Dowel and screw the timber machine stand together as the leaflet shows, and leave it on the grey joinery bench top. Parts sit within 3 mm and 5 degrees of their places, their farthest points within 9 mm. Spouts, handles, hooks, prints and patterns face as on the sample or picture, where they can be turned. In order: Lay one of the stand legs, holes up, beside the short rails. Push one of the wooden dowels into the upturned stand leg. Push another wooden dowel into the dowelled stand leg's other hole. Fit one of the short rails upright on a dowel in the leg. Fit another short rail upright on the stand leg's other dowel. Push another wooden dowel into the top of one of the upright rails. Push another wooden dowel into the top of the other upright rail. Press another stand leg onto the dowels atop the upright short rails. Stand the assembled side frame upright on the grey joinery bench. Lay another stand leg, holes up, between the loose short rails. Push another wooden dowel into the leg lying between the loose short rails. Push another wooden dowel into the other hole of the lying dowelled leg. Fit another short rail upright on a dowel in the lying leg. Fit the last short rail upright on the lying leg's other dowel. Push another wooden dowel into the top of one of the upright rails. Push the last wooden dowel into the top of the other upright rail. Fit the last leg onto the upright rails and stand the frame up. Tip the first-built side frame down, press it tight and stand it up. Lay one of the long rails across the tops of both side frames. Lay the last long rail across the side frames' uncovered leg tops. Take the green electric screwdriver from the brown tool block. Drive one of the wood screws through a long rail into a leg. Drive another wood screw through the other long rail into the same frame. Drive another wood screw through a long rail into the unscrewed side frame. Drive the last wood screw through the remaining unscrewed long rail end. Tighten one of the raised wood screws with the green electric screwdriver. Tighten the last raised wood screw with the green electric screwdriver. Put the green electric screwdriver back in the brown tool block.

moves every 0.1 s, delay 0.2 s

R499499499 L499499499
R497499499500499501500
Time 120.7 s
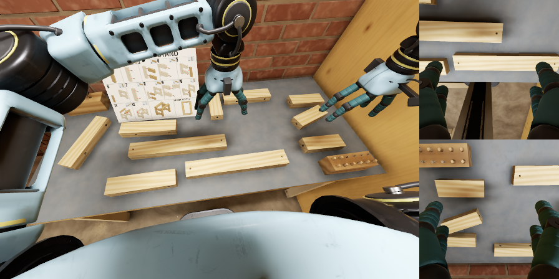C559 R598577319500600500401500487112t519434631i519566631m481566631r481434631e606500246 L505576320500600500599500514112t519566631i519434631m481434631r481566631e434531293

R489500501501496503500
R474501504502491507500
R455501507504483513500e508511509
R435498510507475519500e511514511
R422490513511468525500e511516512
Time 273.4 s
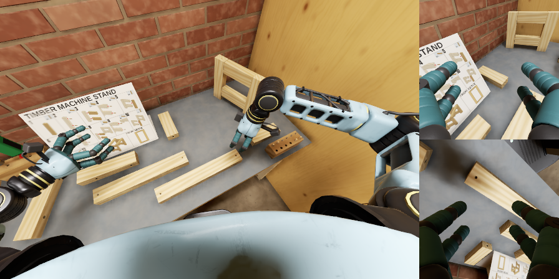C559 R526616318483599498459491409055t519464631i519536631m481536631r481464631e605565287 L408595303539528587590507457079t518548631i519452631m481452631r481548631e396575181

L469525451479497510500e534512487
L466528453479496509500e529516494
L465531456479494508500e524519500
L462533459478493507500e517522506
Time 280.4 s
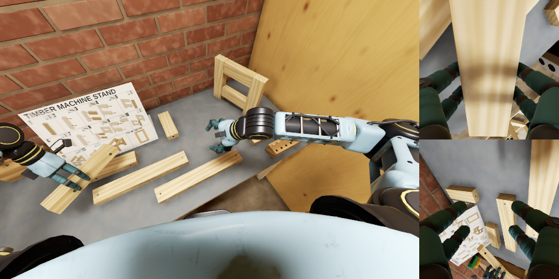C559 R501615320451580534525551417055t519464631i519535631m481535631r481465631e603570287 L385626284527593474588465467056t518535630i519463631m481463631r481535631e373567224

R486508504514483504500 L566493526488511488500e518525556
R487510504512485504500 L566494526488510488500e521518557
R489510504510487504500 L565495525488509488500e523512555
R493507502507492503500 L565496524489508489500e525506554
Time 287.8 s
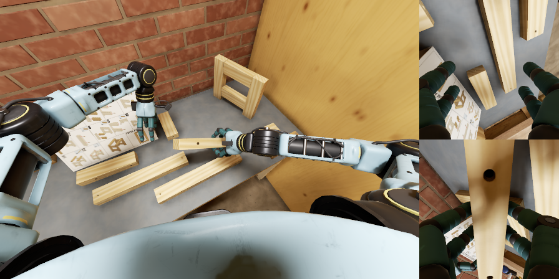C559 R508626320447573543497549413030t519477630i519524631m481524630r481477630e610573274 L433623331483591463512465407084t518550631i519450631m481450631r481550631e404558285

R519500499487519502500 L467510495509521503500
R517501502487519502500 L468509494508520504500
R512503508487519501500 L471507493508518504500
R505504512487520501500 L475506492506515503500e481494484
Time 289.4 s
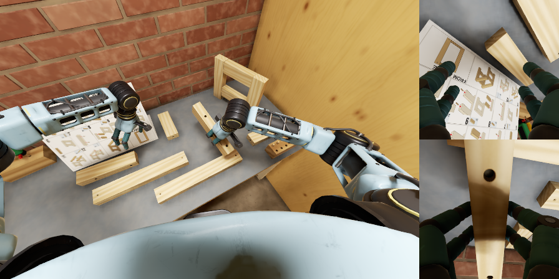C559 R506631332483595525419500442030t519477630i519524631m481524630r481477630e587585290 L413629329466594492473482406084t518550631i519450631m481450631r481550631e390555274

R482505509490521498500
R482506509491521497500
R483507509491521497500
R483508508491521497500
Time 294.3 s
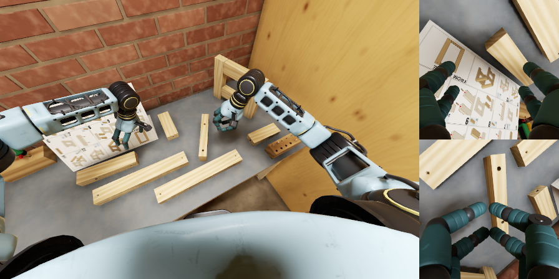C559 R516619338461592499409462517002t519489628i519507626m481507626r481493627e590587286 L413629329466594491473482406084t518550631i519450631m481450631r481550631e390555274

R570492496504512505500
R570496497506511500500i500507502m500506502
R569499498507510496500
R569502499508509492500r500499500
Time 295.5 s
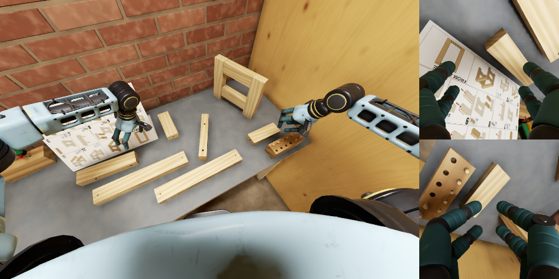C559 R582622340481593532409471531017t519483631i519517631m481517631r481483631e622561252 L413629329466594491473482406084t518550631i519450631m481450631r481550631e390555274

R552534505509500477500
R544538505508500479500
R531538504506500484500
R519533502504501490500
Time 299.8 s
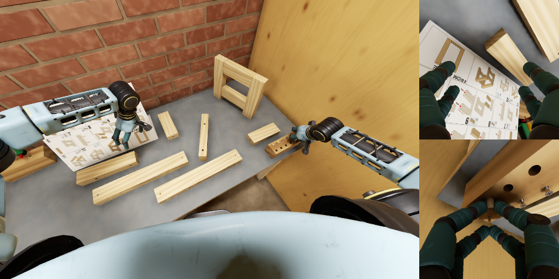C559 R606649343514588545404500529005t518491632i519512631m481506630r481494630e619571251 L413629330466594492473482406084t518550631i519450631m481450631r481550631e390555274

R500477499t500506497i500492497m500495498r500505498
R499474498t500504498i500494498m500498499r500503499
R496474499
R491477500i501493498
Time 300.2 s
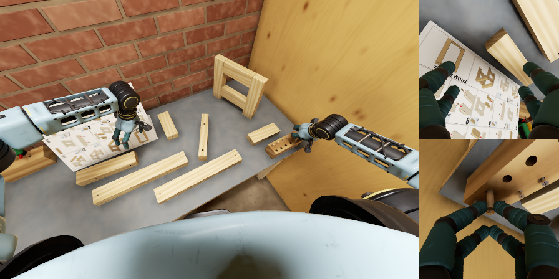C559 R606643343514588545404500530005t518491631i519513631m481506630r481494630e621564251 L413629329466594492473481406084t518550631i519450631m481450631r481550631e389555274

R478482503m500497499r500503499
R465488505
R452493509
R442496512501500501500
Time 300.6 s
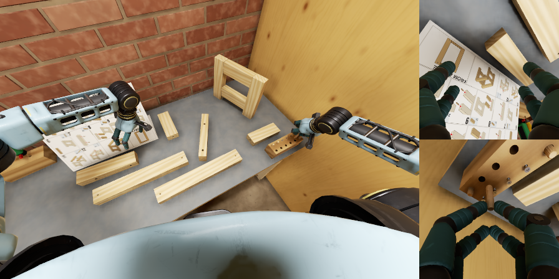C559 R601637344514588545405500530005t518491631i519513632m481507630r481493630e622561252 L413629330466594492473482406084t518550631i519450631m481450631r481550631e389555274

R436497515
R435498516
R435499517501499501500
R436499517
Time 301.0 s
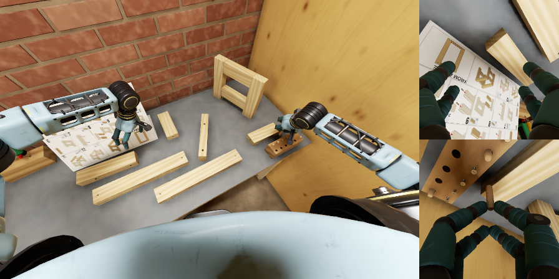C559 R579636349513588545405499530005t518491631i519513632m481507630r481493630e613581259 L413629329466594492473482406084t518550631i519450631m481450631r481550631e389555274

R436499516501499502500
R436499516
R436499515t500504499i501492497
R437500515500500501500
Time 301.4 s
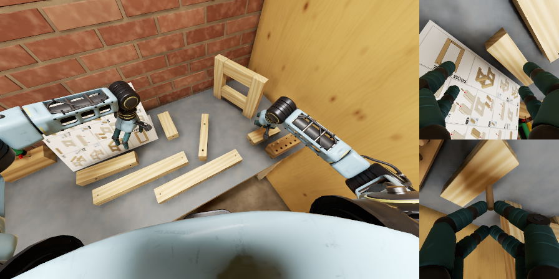C559 R557636355512588546404498529005t518491631i519513632m481507630r481493630e598593270 L413629329466594492473482406084t518550631i519450631m481450631r481550631e390555274

R437500515
R437500514501500502500t500505498i501492497m500496498r500504498
R437499513i501491497m500495498
R437500512t500506498i501490496m500494498r500505498
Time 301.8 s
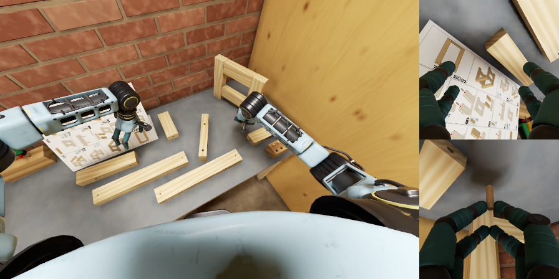C559 R535636361511588545405497530005t518491632i519513631m481507630r481493630e581598281 L413629329466594492473482406084t518550631i519450631m481450631r481550631e390555274

R437501511t500506497i501489495m500494497r500506497
R437502510501499502500i501489495
R438502509i501490496
R442504507i501490497
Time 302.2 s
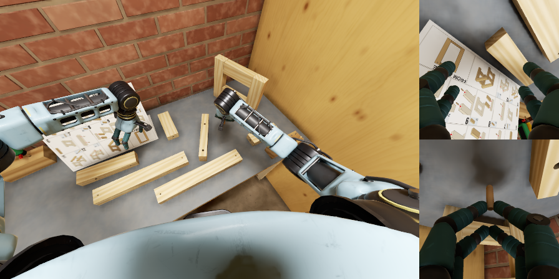C559 R513637365510588546405496530005t518491631i519512631m481506630r481494630e563597288 L413629329466594492473482406084t518550631i519450631m481450631r481550631e390555274

R452506504i501490496
R465507501i501490496m500494498
R481506499t500506498i501490496
Ri502490496
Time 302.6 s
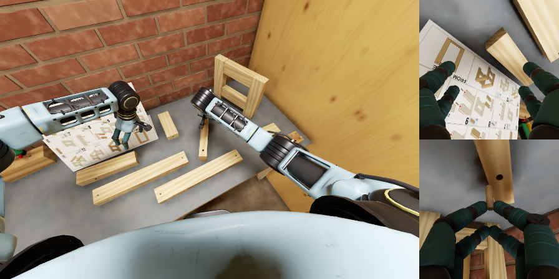C559 R496638367510588546404495529005t518491631i519512631m481506630r481494630e550594291 L413629329466594492473482406084t518550631i519450631m481450631r481550631e390555274

R500501499t500505499i502492497m500497499r500503499
Rt500504499i502493497r500502499
Ri502493497
Ri502493497
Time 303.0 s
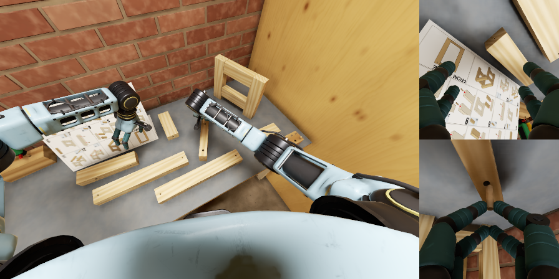C559 R492639367509588547404494529005t518491632i519512631m481506630r481493630e545593291 L413629329466594492473482406084t518550631i519450631m481450631r481550631e390555274

Ri502493497
Ri502493498
R502500500i502493498
Ri502493498
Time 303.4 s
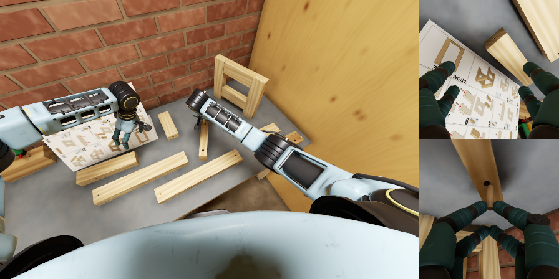C559 R492639367509588547404494529005t518491632i519512631m481506630r481493630e546593291 L413629329466594492473482406084t518550631i519450631m481450631r481550631e390555274

Ri502493497
Ri502493497
Ri502493497
Ri502493497
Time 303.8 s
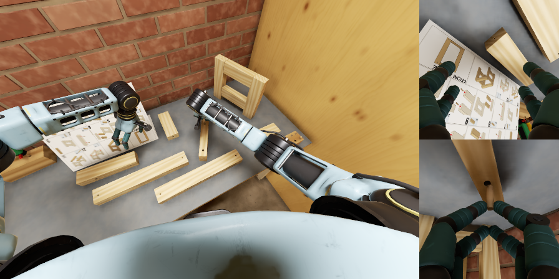C559 R493640368509588547404494529005t518491632i519512631m481506630r481493630e546593291 L413629329466594492473482406084t518550631i519450631m481450631r481550631e390555274

R501500499499500499500t500505498i502493497
R501502499498500496500i502493498
R501504498497500494500i502493498
R501505499i502493497
R501505499i502493497
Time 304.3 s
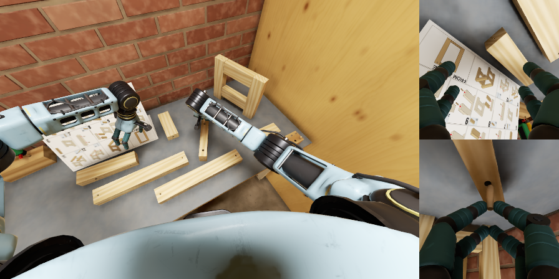C559 R493640368511588545404497529005t518491632i519512631m481506630r481493630e544592292 L413629329466594492473482406084t518550631i519450631m481450631r481550631e390555274

R501506499i502493497
R502505498i502493497
Ri502493497
Ri502493497
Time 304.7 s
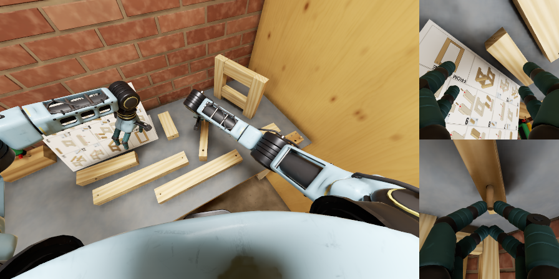C559 R493642368514589544404501529005t518491632i519512631m481506630r481493630e543592292 L413629329466594492473482406084t518550631i519450631m481450631r481550631e390555274

R501501499i502493497
Ri502492497r500504498
Rt500505498i502491497m500496498r500505498
Rt500503499i501495499m500498499r500502499
Rt501500500i500501500m500500501r500499500
Rt500498500i500502500m500502500r500497500
Rt500496500i500504500m500504500r500496500
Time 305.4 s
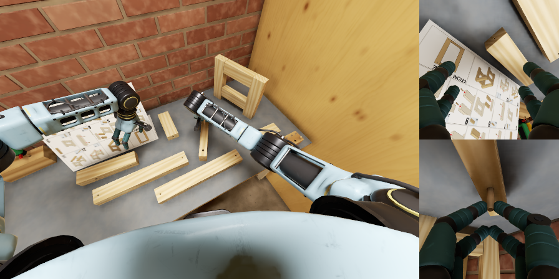C559 R493643368514589544404501529006t518491632i519513631m481507630r481493630e542592292 L413629329466594492473482406084t518550631i519450631m481450631r481550631e390555274

Rt500493500i500505500m500507500r500495501
Rt500495500r500495501
Ri500499500
Rt500500499m500503500r500497500
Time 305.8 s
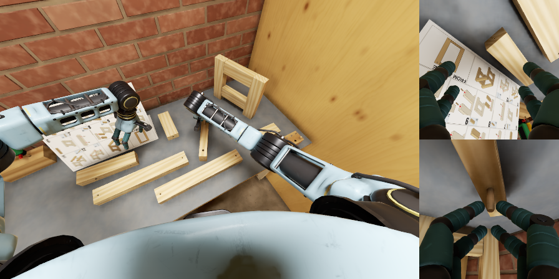C559 R493643368514589544404501529015t518486632i519517631m481511631r481489630e543592292 L413629329466594492473482406084t518550631i519450631m481450631r481550631e390555274

Rr500498500
R501499499
R501496499
R501491499
R501486499
R500484499
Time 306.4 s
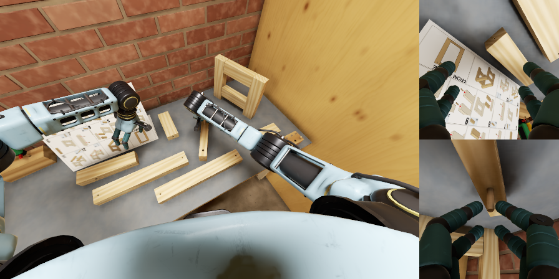C559 R493642368514589544404501529015t518485631i519516631m481515631r481485631e543592292 L413629329466594492473482406084t518550631i519450631m481450631r481550631e390555274

R500487499
hold
R501497499
hold
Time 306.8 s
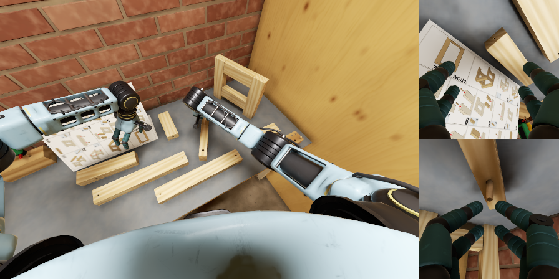C559 R492638368514589544404501529014t518485631i519516631m481515631r481485631e543591293 L413629329466594492473482406084t518550631i519450631m481450631r481550631e390555274

Rt500505500i500494500m500496500r500505500
hold
Ri500494500m500496500
Rt500505500i500494500m500496500r500505500
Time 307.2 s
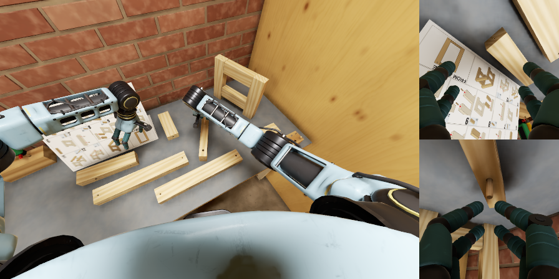C559 R492638368514589544404501529008t518488631i519512631m481513631r481488631e543591293 L413629329466594492473482406084t518550631i519450631m481450631r481550631e390555274

Rt500505500i500494500m500496500r500505500
Rt500505500m500496500r500505500
Rt500504500m500496500r500504500
Rm500496500
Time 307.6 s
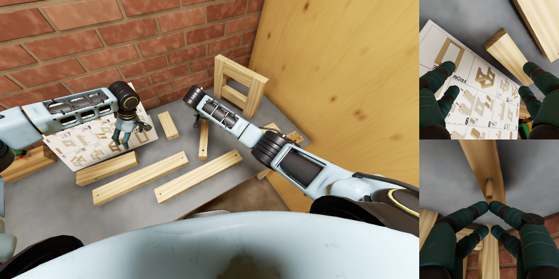C559 R492638368514589544404501529000t518493631i519507632m481508631r481493631e543591293 L413629329466594492473482406084t518550631i519450631m481450631r481550631e390555274

R501501499t500504498i500493497m500496498r500505498
R501504499t500505498i500492497m500495498r500506498
R501507499r500506497
R501508499i500492497m500495498
R502509499
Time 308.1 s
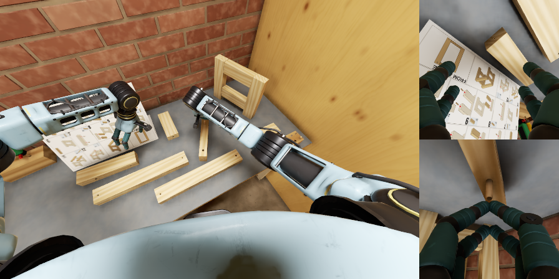C559 R492639368514589544404501529000t518494631i519506632m481507631r481495631e543591293 L413629329466594492473482406084t518550631i519450631m481450631r481550631e390555274

R501509499t500504498i500493497r500505498
R502510499t500507496i500488494m500490495r500510495
R502511499t500515492i500477486m500479488r500521488
R502512499t500521487i500468478m500470480r500530479
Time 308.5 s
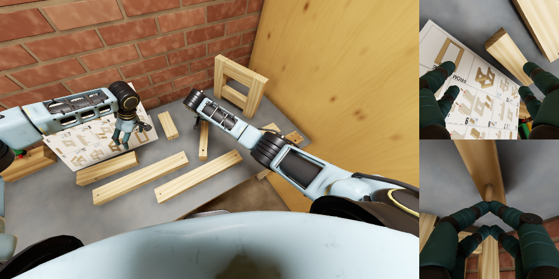C559 R492641368514589544404500529000t518494631i519506632m481507631r481495631e542592293 L413629329466594492473482405084t518550631i519450631m481450631r481550631e390555274

R502513499m500471481r500529480
R502514499
R502514499t501517491i500472483m500476485r500525484
R502515499t501513494i500478488m500481490r500519489
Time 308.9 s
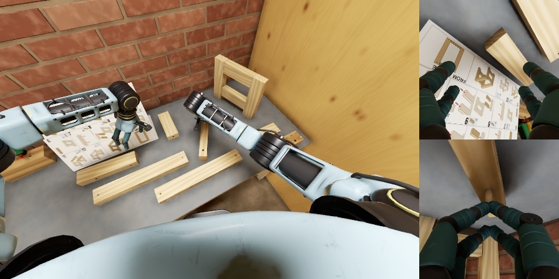C559 R492644368514589544404500529000t518495630i519505631m481506630r481496630e542592293 L413629330466594492473482405084t518550631i519450631m481450631r481550631e390555274

R502517499t501509496i500483492m500487494r500513493
R502518499t501508497i500485493m500489495r500512494
Rt501509497i500484493m500487494r500513494
Rt502507498i500487494m500490495r500510495
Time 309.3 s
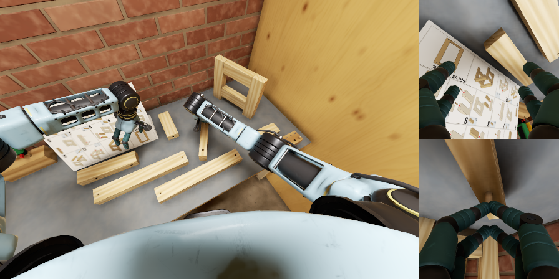C559 R492645369513589545404500529000t517495630i519506631m481507631r481496631e541592294 L413629330466594492473482405084t518550631i519450631m481450631r481550631e390555276

Rt502506499i500489496m500492497r500508497
R503517501
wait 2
R503505501
R504494501
R507488500r500508496
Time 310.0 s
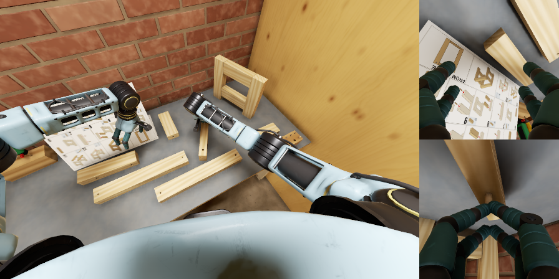C559 R492645369513589544404500529000t516495630i519506632m481507631r481495631e540592294 L413629330466594492473482405084t518550631i519450631m481450631r481550631e390555276

R513483497i500489495
R527484492i500490495
R542487488
R556493486499501502500t501501498i500494496m500496497r500503497
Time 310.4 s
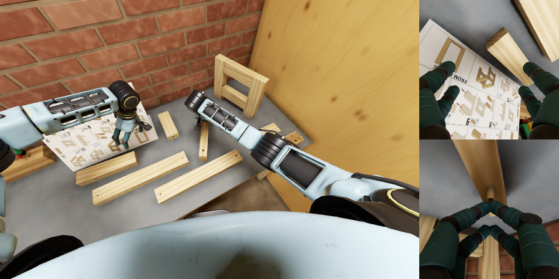C559 R494642367514589543404501529000t518495631i519506632m481507631r481495631e544592291 L413629329466594491473481406084t518550631i519450631m481450631r481550631e390554273

R564496487496501503500t501494499i500503498m500504499r500495499
R568497487494502505500t501489500i500510499m500510500r500489500
R569497487492502506500t501490501r500489501
R569497488492502507500
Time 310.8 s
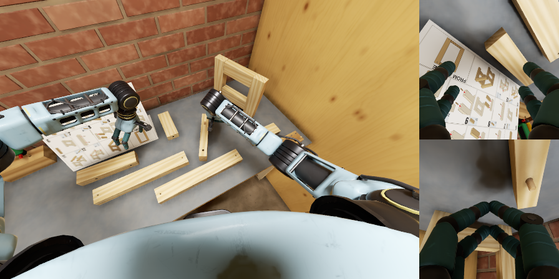C559 R513639363511590542404498529000t518492630i519508631m481508630r481493630e565598287 L413629329466594492473482406084t518550631i519450631m481450631r481550631e390555274

R569498488492502507500t500497500i500504500r500496500
R569498489493502508500
R569499490494503508500
R569499490496504508500
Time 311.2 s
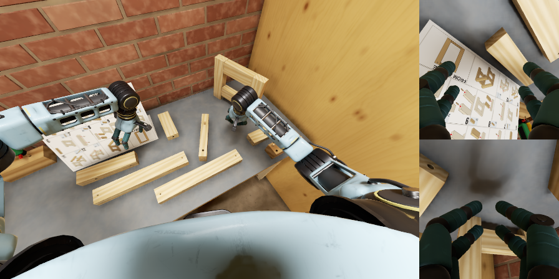C559 R537638359504594533405493532017t519483631i519516631m481516631r481483631e583598279 L413629329466594492473482406084t518550631i519450631m481450631r481550631e390555274

R568499490498505506500
R568498490502504502500
R567498490506502497500
R567499489507500493500
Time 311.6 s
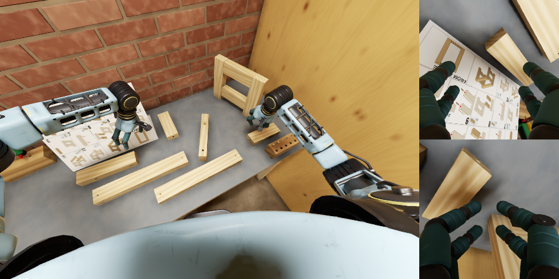C559 R560638355497596529408486536018t519483631i519517631m481517631r481483631e597594269 L413629329466594492473482406084t518550631i519450631m481450631r481550631e389555274

R566500488507499491500
R566500488506498491500
R565501487506497491500
R564503486505496491500
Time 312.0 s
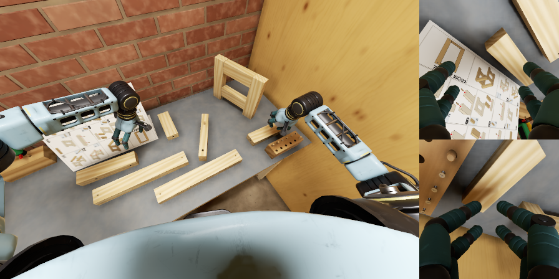C559 R581637353502593536407488536018t519483631i519517631m481517631r481483631e607588261 L413629329466594492473482406084t518550631i519450631m481450631r481550631e389555274

R560505486505496491500
R548508487504497492500
R534510490503498494500
R519509493
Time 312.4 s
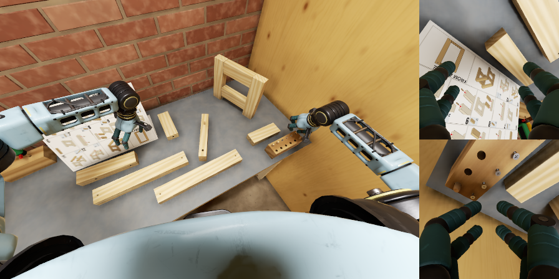C559 R606639348511590543405497531018t519483631i519517631m481517631r481483631e617577249 L413629329466594492473482406084t518550631i519450631m481450631r481550631e389555274

hold
R502501498
hold
hold
